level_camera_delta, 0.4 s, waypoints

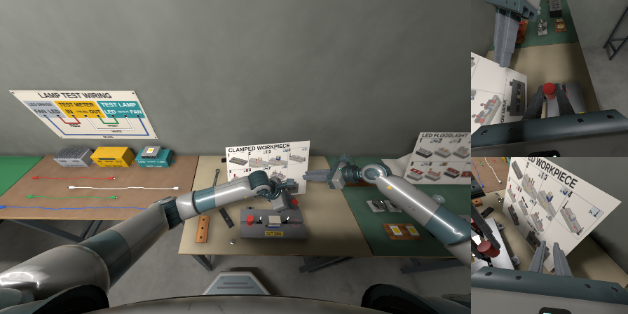R 345 628 439, -55 70 45, 64 0 77, 20. L 256 655 309, 68 73 6, 8 1 -100, 29. Base. Head 0 48. Camera 793, 0 75 67, 100 0 0

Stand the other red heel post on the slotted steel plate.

R500500500 L526546457500510499490 B500500500
